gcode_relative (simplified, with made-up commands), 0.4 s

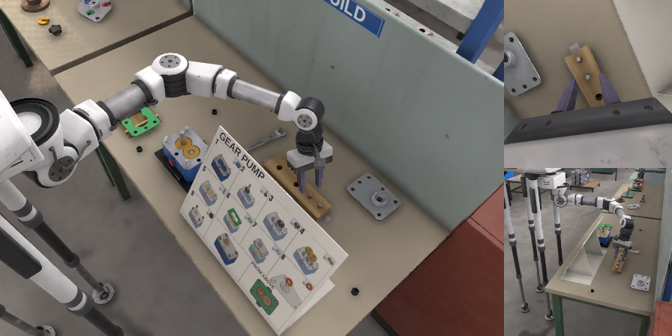R 764 -314 74, -10 -34 -94, -97 26 1, 41. Base. Camera 247 -644 998, 38 42 -82, 77 -63 3

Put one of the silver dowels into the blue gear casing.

G91 G1 X-0.8 Y-5.9 Z-28.9 A0.0 B0.0 C0.0 S24.6
